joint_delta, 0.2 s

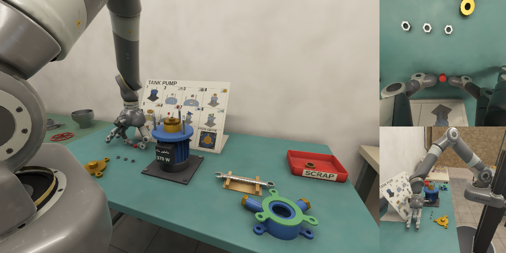R joints -24 45 26 103 -37 43 -59, 445 393 7, -2 4 -100, -37 93 5, 24, tips 0 -25 158, 30 124 157, 0 22 160, -30 123 158. Torso joints 732. Camera 104 -285 371, 66 66 -36, 70 -71 -2

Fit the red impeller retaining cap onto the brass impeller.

R499502499500499496502500t500500500i500500500m500500499r500502498
